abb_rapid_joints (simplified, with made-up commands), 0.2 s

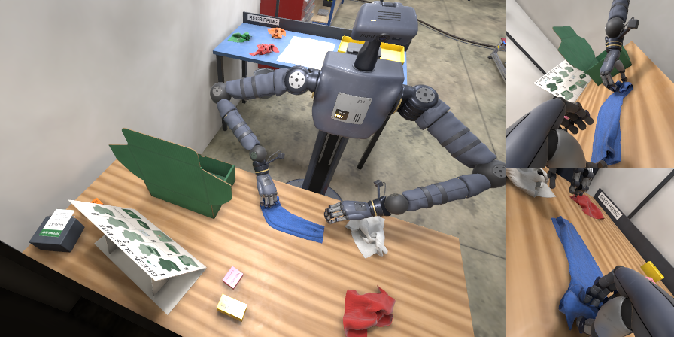R joints 33 74 -76 124 20 -26 44, 394 -221 20, 12 9 -99, 78 60 15, 18, tips 16 30 125, 21 64 126, 4 62 126, -13 60 122, -28 61 109. L joints 67 53 -100 113 109 -12 -48, 430 46 93, 10 -41 -91, -23 88 -42, 56, tips 15 -12 124, 21 -83 125, 4 -83 125, -13 -83 122, -28 -84 109. Torso joints 724. Base. Camera 1003 -134 962, -62 -18 -76, -30 95 2
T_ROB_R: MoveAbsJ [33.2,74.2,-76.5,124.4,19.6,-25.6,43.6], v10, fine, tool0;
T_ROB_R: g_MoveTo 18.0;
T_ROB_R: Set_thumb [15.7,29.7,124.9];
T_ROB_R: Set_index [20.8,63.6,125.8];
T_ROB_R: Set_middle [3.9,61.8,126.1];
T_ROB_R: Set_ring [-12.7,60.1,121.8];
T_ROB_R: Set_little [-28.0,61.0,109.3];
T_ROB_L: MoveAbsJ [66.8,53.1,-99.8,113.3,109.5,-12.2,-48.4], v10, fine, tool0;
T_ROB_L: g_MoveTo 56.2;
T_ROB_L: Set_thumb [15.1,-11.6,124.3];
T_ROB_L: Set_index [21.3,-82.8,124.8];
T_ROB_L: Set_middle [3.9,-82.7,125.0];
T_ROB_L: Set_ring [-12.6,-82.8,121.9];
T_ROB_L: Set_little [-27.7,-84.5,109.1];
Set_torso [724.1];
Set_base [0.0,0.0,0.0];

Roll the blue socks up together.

T_ROB_R: MoveAbsJ [33.7,73.6,-77.0,123.8,20.9,-26.5,43.0], v20, fine, tool0;
T_ROB_R: g_MoveTo 0.5;
T_ROB_R: Set_thumb [14.6,36.1,124.4];
T_ROB_R: Set_index [20.8,57.1,125.4];
T_ROB_R: Set_middle [3.8,62.4,125.9];
T_ROB_R: Set_ring [-12.7,54.1,121.8];
T_ROB_R: Set_little [-27.5,56.0,109.3];
T_ROB_L: MoveAbsJ [66.9,53.0,-99.9,113.2,109.4,-12.2,-48.3], v10, fine, tool0;
T_ROB_L: Set_index [20.9,-83.6,124.7];
T_ROB_L: Set_middle [3.8,-82.5,125.0];
T_ROB_L: Set_little [-27.6,-84.5,109.1];
Set_base [0.1,0.0,0.0];
